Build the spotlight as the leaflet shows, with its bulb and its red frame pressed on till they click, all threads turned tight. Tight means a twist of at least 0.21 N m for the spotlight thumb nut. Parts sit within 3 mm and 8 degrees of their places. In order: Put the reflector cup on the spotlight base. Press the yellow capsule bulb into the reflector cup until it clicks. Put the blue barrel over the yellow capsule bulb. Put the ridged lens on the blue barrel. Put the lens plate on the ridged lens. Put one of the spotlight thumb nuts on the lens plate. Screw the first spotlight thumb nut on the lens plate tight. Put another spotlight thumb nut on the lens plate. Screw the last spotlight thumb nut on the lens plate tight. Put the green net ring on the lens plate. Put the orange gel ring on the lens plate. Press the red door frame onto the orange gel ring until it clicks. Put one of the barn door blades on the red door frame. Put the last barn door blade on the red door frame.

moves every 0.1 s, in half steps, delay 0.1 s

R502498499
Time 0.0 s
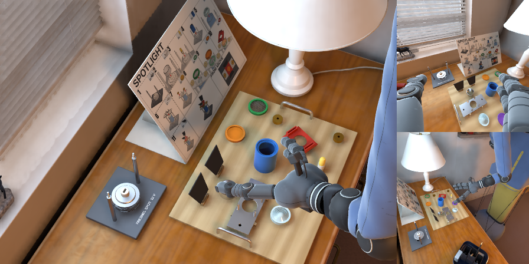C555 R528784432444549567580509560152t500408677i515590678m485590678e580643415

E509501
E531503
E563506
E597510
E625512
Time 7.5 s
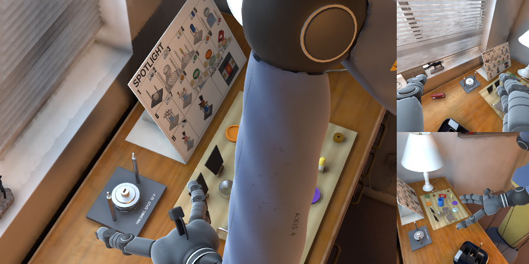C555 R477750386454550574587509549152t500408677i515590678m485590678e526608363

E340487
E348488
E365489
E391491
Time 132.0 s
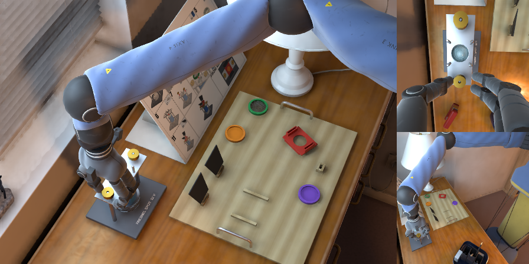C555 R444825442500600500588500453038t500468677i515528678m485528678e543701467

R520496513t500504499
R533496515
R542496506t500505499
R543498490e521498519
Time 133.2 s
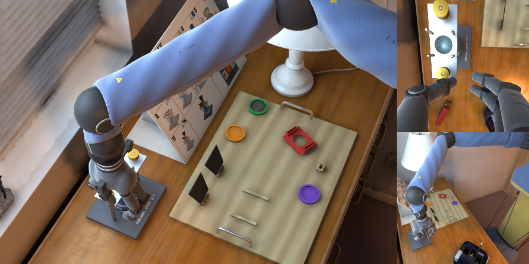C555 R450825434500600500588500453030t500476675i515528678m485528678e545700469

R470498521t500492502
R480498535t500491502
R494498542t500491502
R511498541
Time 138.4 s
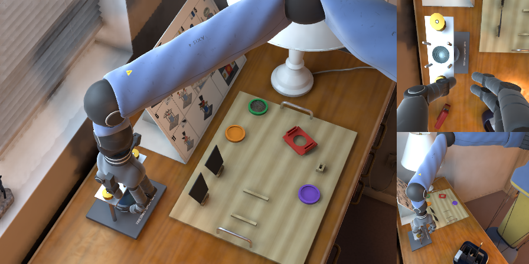C555 R453825437500600500588501453031t500475675i515528678m485528678e549700472

R466498483t500497501
R463498498t500495502
R469496515t500494502e475502476
R474498529t500492502e479498481
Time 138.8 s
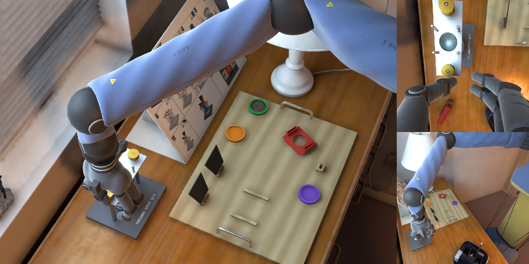C555 R447825434500600500588500453030t500476675i515528678m485528678e543701467

R487498539t500492502
R502500542t500493502
R506496528
hold
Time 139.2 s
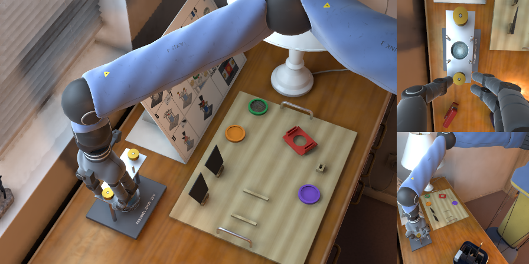C555 R443825442500600500588500453039t500467678i515528678m485528678e542700466

R502494497t500502499
Rt500504499
hold
R501498498
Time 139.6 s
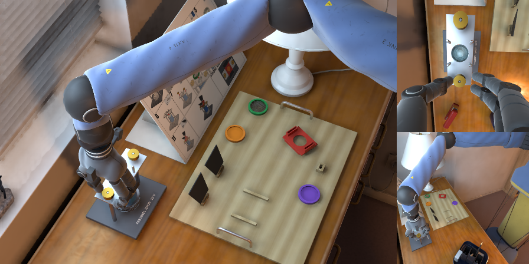C555 R444825442500600500588500453038t500468677i515528678m485528678e543700466

Rt500503499
R502498497t500503499
R502498497t500503499
Rt500503499
hold
Rt500503499
R511498502t500504499
R521498511
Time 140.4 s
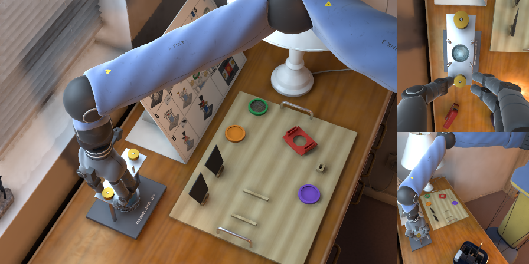C555 R443825443500600500588500453037t500469677i515528678m485528678e543700466

R533496515
R542496506t500505499
R543498490t500506499
R536498474
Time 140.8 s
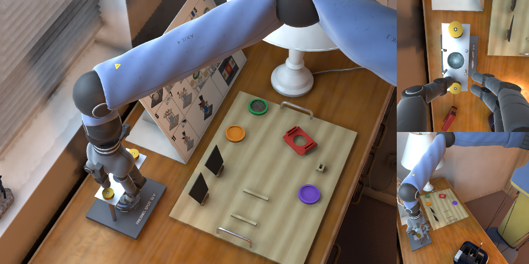C555 R449825445499600500588501453038t500468677i515528678m485528678e548699471

R523498460t500507499
R507496452t500504499
R492498454t500501500
R479498462t500498500
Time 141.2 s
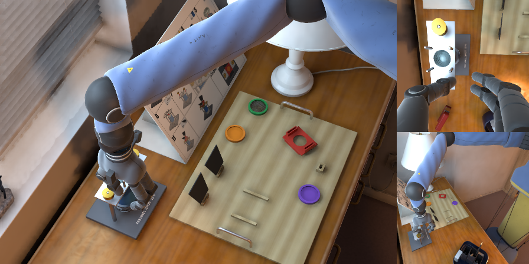C555 R454825441499600501588501453031t500474676i515528678m485528678e550700473

R469498478t500496501
R463496490t500495501
R465498506t500494502
R470498521t500492502
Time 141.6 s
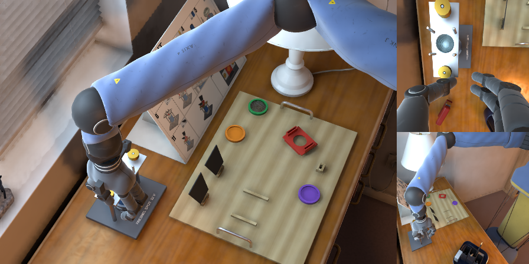C555 R448825434500600500588500453030t500476675i515528678m485528678e544701467

R480498535t500491502
R494498542
R512498541t500496501
R527496532
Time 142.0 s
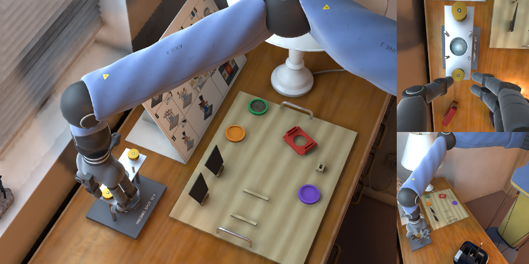C555 R443825440500600500588500453038t500467677i515528678m485528678e542701466

R536496518t500501500e522498521
R538496503t500503499e523494520
R536496488t500504499
R532498473t500505499
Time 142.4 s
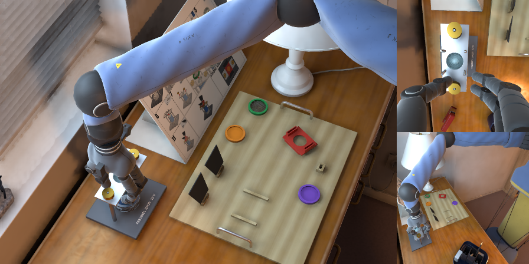C555 R449825445500600500588500453040t500466678i515528678m485528678e548699471

R526496471t500507499
R517490478t500509498
R507482490t500502499i500499500m500498499
R502476497t500503499i500496499m500496499
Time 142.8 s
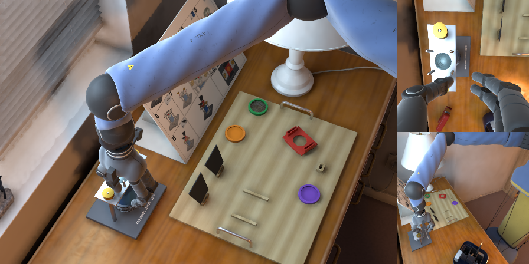C555 R455824442499600501588501453036t500470677i515528678m485528678e551699474

R491472499t500500501i500499500m500499500
R475474502
R460482503
R453490503
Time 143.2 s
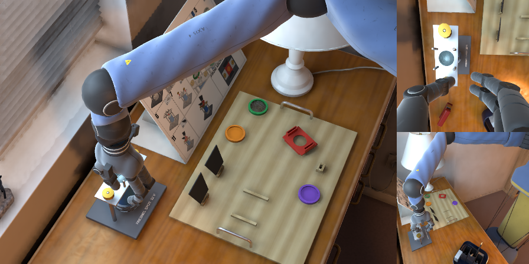C555 R453820442500600500588501453032t500472676i515527678m485526678e550697473

R456496502
R464496500
R477496502
R491496499
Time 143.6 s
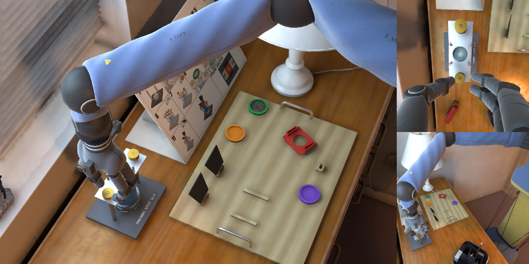C555 R443819443500600500588500453033t500472677i515527678m485527678e543697467

hold
hold
hold
R499504497
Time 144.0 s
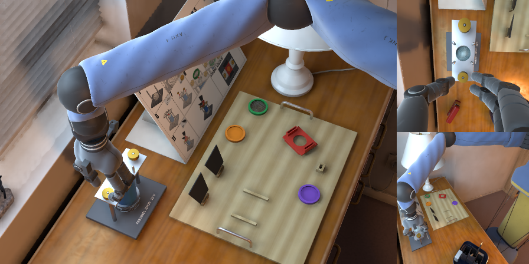C555 R442819443500600500588500453033t500472677i515527678m485527678e542697466

R499512497
R501520498
R501522498500502500500
R501520498
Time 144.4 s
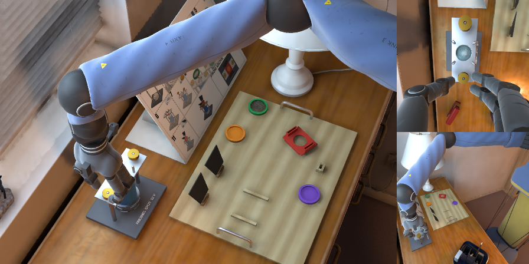C555 R442822443500600500588500453033t500472677i515527678m485527678e542699465

R498514499t500505500i500496500m500495500
Rt500512500i500488500m500488500
hold
Rt500504498i500498499m500497499
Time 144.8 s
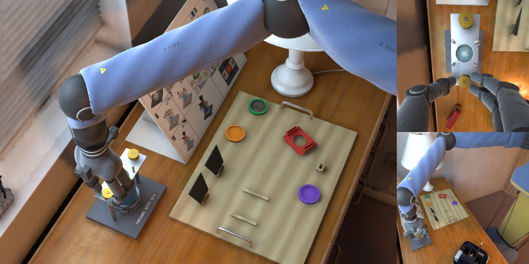C555 R441825444500600500588500452029t500474677i515526678m485525678e541701465

Rt500508496i500495497m500494497
Rt500516492i500489495m500489494
R501498498500502500500t500520491i500485494m500485494
R502496497500510500500
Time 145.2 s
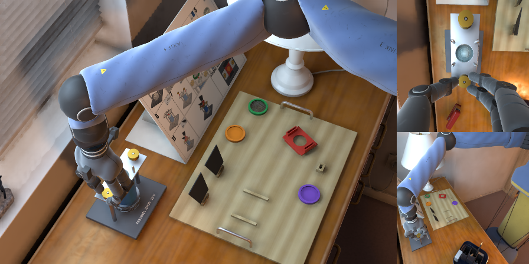C555 R441826444500600500588500452018t500480676i515521678m485520678e541701465

R502494497500522500500t500519492i500484495m500484495
R502494497500544500500
R503494499500562500500i500485495m500486495e501516498
R503496499502574501500e492498495
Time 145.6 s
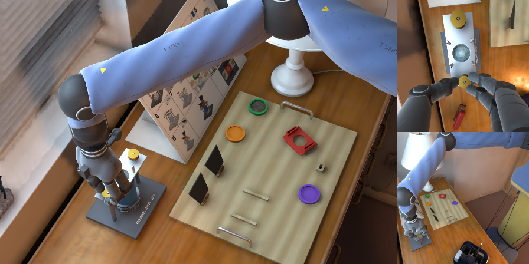C555 R441826444500600500582500443016t500481676i515520677m485518677e542703465

R503496499502578501500
R502494497500580500500e498508496
R504496498500582500500e496500495
R502496497501582498500
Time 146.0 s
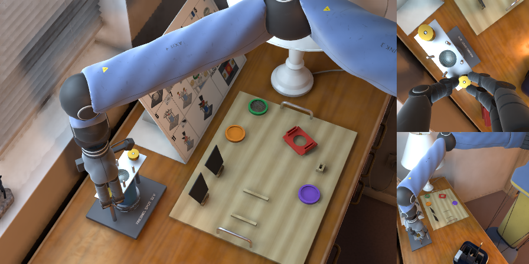C555 R441826444500600500541500409016t500480676i515520677m485518678e542703465

R502494497500582500500e490500493
R502496497500580500500
R502494497500580500500e499512497
R499496497500578500500i500488495m500484493e493500493
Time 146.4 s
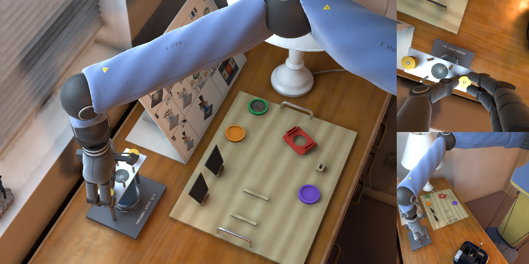C555 R442826444500600500477500403016t500480676i515518677m485520678e542702466

R497496498502574501500
R497496498502556501500i500490496m500481493
R498496496500536500500
R496494499500518500500
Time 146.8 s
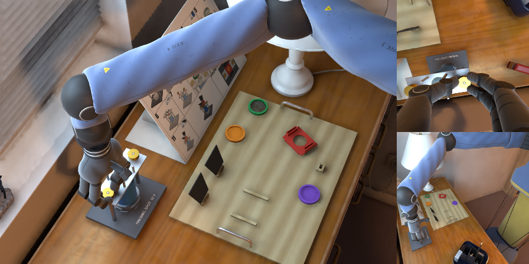C555 R443826444500600500434500425015t500480676i515517676m485520677e543703466

hold
hold
R498496499
R498496499500504500500
R498496499500512500500e493500493
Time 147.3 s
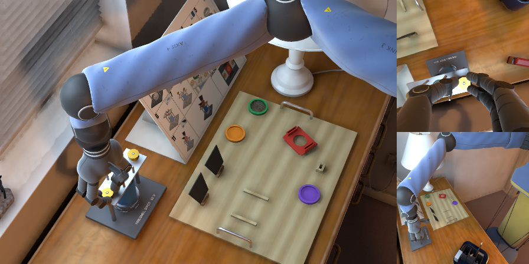C555 R443826443500600500428500430015t500480676i515516676m485520678e543704466

R498496499502522501500e493486493
R498496499502536501500e493484493
R498494499500548500500t500520491i500493497
R497494501500546500500
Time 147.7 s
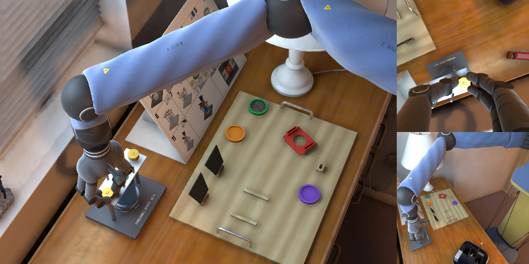C555 R443826443500600500419500442015t500480676i515515676m485521678e542702465

R499496502500534500500
Ri500495498m500479492
hold
R498496503502502501500
